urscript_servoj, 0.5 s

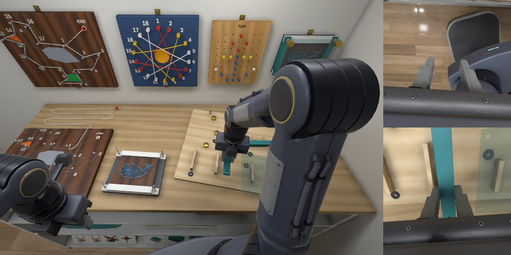R joints -34 26 -50 116 0 42 14, 390 -268 100, 1 0 -100, -44 -90 -1, 23. L joints -17 -13 3 129 -19 72 7, 253 199 221, 0 0 -100, -34 -94 0, 40. Torso joints 510. Base. Head -16 47. Camera 48 -23 703, 65 -19 -73, -28 -96 0
servoj([-0.5981, 0.4543, -0.8666, 2.0253, 0.0045, 0.7306, 0.2500]) # right
rq_move(202) # right
servoj([-0.2893, -0.2193, 0.0575, 2.2528, -0.3345, 1.2506, 0.1285]) # left
rq_move(161) # left
set_torso([0.510])
set_base([0.000, 0.000, 0.0000])
set_head([-0.2868, 0.8220])

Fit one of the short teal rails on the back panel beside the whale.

servoj([-0.8580, 0.5680, -0.7785, 1.9876, 0.0544, 0.7809, 0.5296]) # right
rq_move(224) # right
